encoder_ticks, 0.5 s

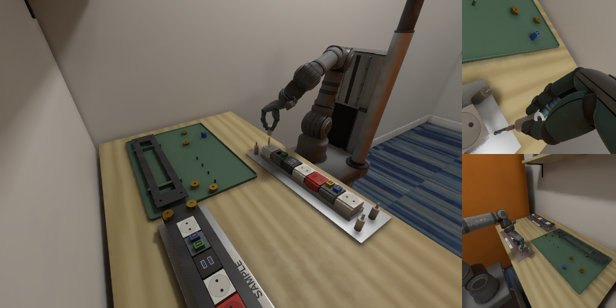R joints -13 -23 9 119 -33 85 93, 328 11 101, -1 0 -100, 36 -93 -1, 7, tips 12 30 104, 18 48 105, 3 51 105. Torso joints 356. Base. Camera 790 554 453, -40 -73 -55, -87 50 -3
1904,1787,2155,3404,1673,3018,3112,7,12,30,104,18,48,105,3,51,105,356,0,0,2048

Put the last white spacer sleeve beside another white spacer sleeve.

1904,1813,2174,3415,1659,3015,3138,0,12,36,102,18,44,104,4,47,103,356,0,0,2048
